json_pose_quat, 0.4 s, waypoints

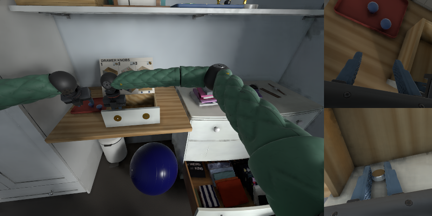R 778 67 68, 0 0 -100, -15 -99 0, 22. L 801 218 161, 59 -1 -80, 5 -100 5, 56. Base. Camera 149 -20 531, 78 -22 -58, -27 -96 0
{"right": {"position": [0.778, 0.067, 0.068], "rotation": [0.001, 0.997, -0.073, 0.002], "gripper": 0.022}, "left": {"position": [0.801, 0.218, 0.161], "rotation": [0.015, 0.949, 0.031, 0.313], "gripper": 0.056}, "base": [0.000, 0.000, 0.000]}

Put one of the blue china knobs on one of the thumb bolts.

{"right": {"gripper": 0.000}, "left": {"position": [0.927, 0.211, 0.117], "rotation": [0.010, 0.997, 0.050, 0.063]}}
